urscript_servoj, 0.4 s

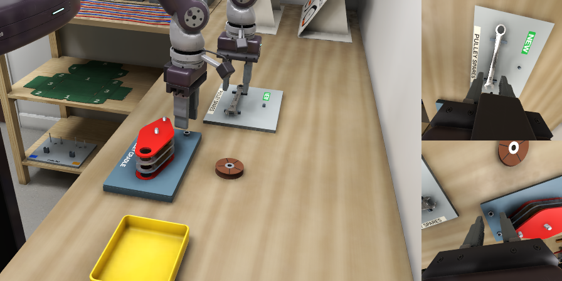R joints -37 42 50 50 1 38 -141, 426 85 61, -1 0 -100, -5 -100 0, 36. L joints 11 46 28 79 0 27 85, 483 271 67, -1 0 -100, 99 10 -1, 38. Torso joints 856. Base. Camera 725 -704 517, -25 82 -52, 95 32 4
servoj([-0.6392, 0.7318, 0.8705, 0.8786, 0.0120, 0.6702, -2.4595]) # right
rq_move(157) # right
servoj([0.1898, 0.8109, 0.4889, 1.3735, -0.0050, 0.4776, 1.4901]) # left
rq_move(153) # left
set_torso([0.856])
set_base([0.000, 0.000, 0.0000])

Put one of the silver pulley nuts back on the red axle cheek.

servoj([-0.6380, 0.8027, 0.8561, 0.8403, 0.0120, 0.6535, -2.4611]) # right
rq_move(193) # right
set_base([0.000, 0.000, -0.0001])
